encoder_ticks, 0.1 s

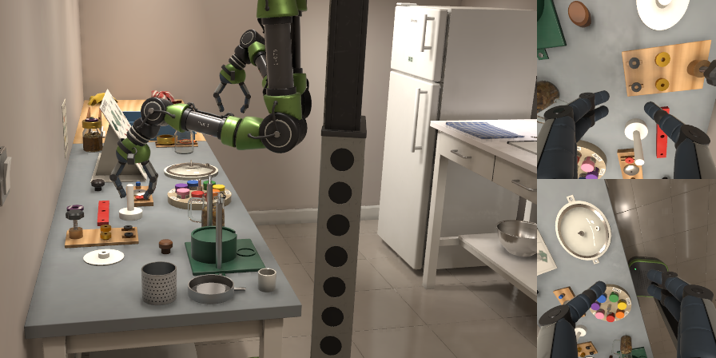R joints 59 -16 139 38 -103 127, 276 -417 263, 0 0 -100, -98 -18 0, 56, tips 0 -37 145, 12 36 147, -12 36 146. L joints -10 -14 113 -13 -62 -159, 435 175 123, -1 -1 -100, 99 15 -1, 48, tips 0 33 146, 12 -32 147, -12 -32 146. Torso joints 811. Base. Camera -129 1826 665, 12 -95 -28, -99 -13 3
2718,1871,3625,2482,875,3488,56,0,-37,145,12,36,147,-12,36,146,1929,1891,3334,1902,1345,243,48,0,33,146,12,-32,147,-12,-32,146,811,0,0,2048

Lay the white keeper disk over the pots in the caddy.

2717,1871,3625,2481,876,3488,56,0,-36,146,12,36,147,-12,36,147,2076,1907,3310,1906,1360,227,48,0,34,146,12,-32,147,-12,-32,146,811,0,0,2048
